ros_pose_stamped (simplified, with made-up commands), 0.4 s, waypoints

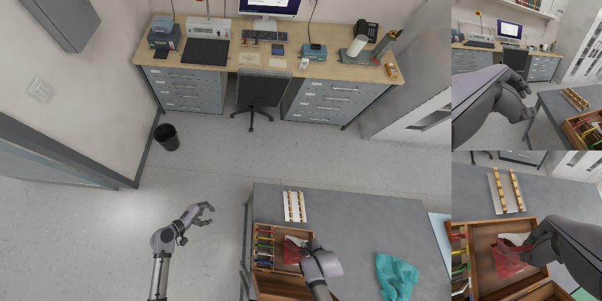R 119 -360 923, -25 33 -91, 55 -73 -42, 1, tips 13 36 125, 21 51 126, 5 51 125, -12 43 56, -28 41 51. L 280 64 1037, -7 -74 -67, -98 17 -9, 29, tips 15 -25 124, 22 -69 125, 5 -68 125, -11 -40 66, -27 -38 60. Base. Camera 220 -2 1866, 41 -1 -91, -3 -100 0
right_pose: {position: {x: 0.1187, y: -0.3601, z: 0.9232}, orientation: {x: -0.927, y: -0.310, z: 0.067, w: 0.202}}
right_gripper: {position: 0.0005}
right_thumb: {thumb_x: 0.0135, thumb_y: 0.0358, thumb_z: 0.1247}
right_index: {index_x: 0.0207, index_y: 0.0512, index_z: 0.1259}
right_middle: {middle_x: 0.0050, middle_y: 0.0514, middle_z: 0.1252}
right_ring: {ring_x: -0.0118, ring_y: 0.0428, ring_z: 0.0555}
right_little: {little_x: -0.0278, little_y: 0.0406, little_z: 0.0510}
left_pose: {position: {x: 0.2795, y: 0.0635, z: 1.0373}, orientation: {x: 0.574, y: -0.710, z: 0.294, w: 0.285}}
left_gripper: {position: 0.0290}
left_thumb: {thumb_x: 0.0153, thumb_y: -0.0246, thumb_z: 0.1242}
left_index: {index_x: 0.0224, index_y: -0.0689, index_z: 0.1252}
left_middle: {middle_x: 0.0050, middle_y: -0.0684, middle_z: 0.1250}
left_ring: {ring_x: -0.0113, ring_y: -0.0399, ring_z: 0.0660}
left_little: {little_x: -0.0271, little_y: -0.0380, little_z: 0.0595}
base: {forward: 0.0000, left: 0.0000, turn_left: 0.000}

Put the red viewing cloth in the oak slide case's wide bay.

right_pose: {position: {x: 0.1249, y: -0.3691, z: 0.9129}, orientation: {x: -0.925, y: -0.309, z: 0.071, w: 0.211}}
right_gripper: {position: 0.0000}
right_thumb: {thumb_x: 0.0173, thumb_y: 0.0587, thumb_z: 0.1157}
right_index: {index_x: 0.0198, index_y: 0.0387, index_z: 0.1209}
right_middle: {middle_x: 0.0050, middle_y: 0.0416, middle_z: 0.1201}
right_ring: {ring_x: -0.0116, ring_y: 0.0429, ring_z: 0.0563}
right_little: {little_x: -0.0276, little_y: 0.0407, little_z: 0.0510}
left_pose: {position: {x: 0.2793, y: 0.0637, z: 1.0373}, orientation: {x: 0.574, y: -0.710, z: 0.294, w: 0.285}}
left_gripper: {position: 0.0288}
left_thumb: {thumb_x: 0.0154, thumb_y: -0.0247, thumb_z: 0.1242}
left_index: {index_x: 0.0220, index_y: -0.0693, index_z: 0.1248}
left_middle: {middle_x: 0.0050, middle_y: -0.0686, middle_z: 0.1251}
left_ring: {ring_x: -0.0114, ring_y: -0.0399, ring_z: 0.0661}
left_little: {little_x: -0.0272, little_y: -0.0380, little_z: 0.0596}
